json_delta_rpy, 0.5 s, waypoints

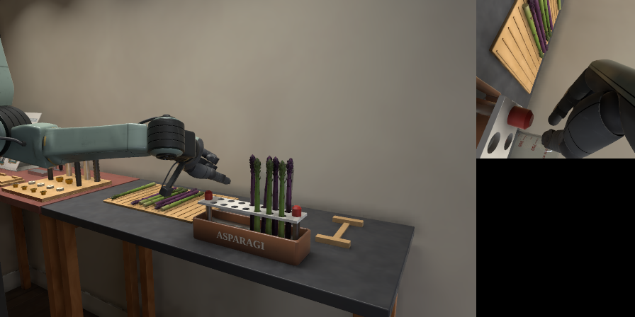R 240 -498 136, 41 -75 -52, 88 47 2, 1, tips 19 42 149, 21 71 150, 8 52 88, -13 49 79. Base. Camera -639 -500 354, 98 -5 -18, -5 -100 0

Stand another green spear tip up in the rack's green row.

{"arm": {"position": {"x": 130.9, "y": 60.8, "z": -34.9}, "rotation": {"roll": 28.6, "pitch": 14.3, "yaw": 16.9}, "grip": 0.03, "thumb": {"thumb_x": -0.5, "thumb_y": -1.1, "thumb_z": 0.4}, "index": {"index_x": -0.4, "index_y": 1.2, "index_z": 0.2}, "middle": {"middle_x": 0.0, "middle_y": 0.2, "middle_z": 0.9}, "ring": {"ring_x": 0.0, "ring_y": 0.0, "ring_z": 0.8}}, "base": {"forward": 0.0, "left": 0.1, "turn_left": 0.0}}
